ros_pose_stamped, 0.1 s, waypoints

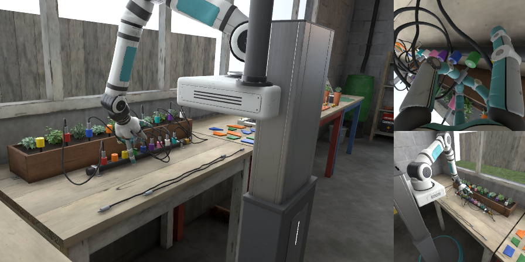R 539 45 84, 24 -59 -77, 94 34 3, 10, tips 0 -13 132, 90 -30 145, 7 11 133, -7 11 132, -91 -30 145. Base. Camera -383 826 455, 59 -77 -25, -78 -62 5
pose: {position: {x: 0.5387, y: 0.0455, z: 0.0839}, orientation: {x: 0.543, y: 0.767, z: -0.185, w: 0.286}}
gripper: {position: 0.0101}
thumb: {thumb_x: 0.0000, thumb_y: -0.0127, thumb_z: 0.1315}
index: {index_x: 0.0904, index_y: -0.0298, index_z: 0.1450}
middle: {middle_x: 0.0073, middle_y: 0.0113, middle_z: 0.1327}
ring: {ring_x: -0.0075, ring_y: 0.0107, ring_z: 0.1316}
little: {little_x: -0.0906, little_y: -0.0297, little_z: 0.1449}
base: {forward: 0.0000, left: 0.0000, turn_left: 0.000}

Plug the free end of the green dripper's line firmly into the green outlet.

pose: {position: {x: 0.5393, y: 0.0456, z: 0.0739}, orientation: {x: 0.547, y: 0.761, z: -0.180, w: 0.299}}
gripper: {position: 0.0000}
thumb: {thumb_x: 0.0000, thumb_y: -0.0085, thumb_z: 0.1285}
index: {index_x: 0.0902, index_y: -0.0298, index_z: 0.1451}
middle: {middle_x: 0.0039, middle_y: 0.0057, middle_z: 0.1281}
ring: {ring_x: -0.0050, ring_y: 0.0070, ring_z: 0.1289}
little: {little_x: -0.0905, little_y: -0.0298, little_z: 0.1450}
base: {forward: 0.0003, left: 0.0002, turn_left: 0.001}
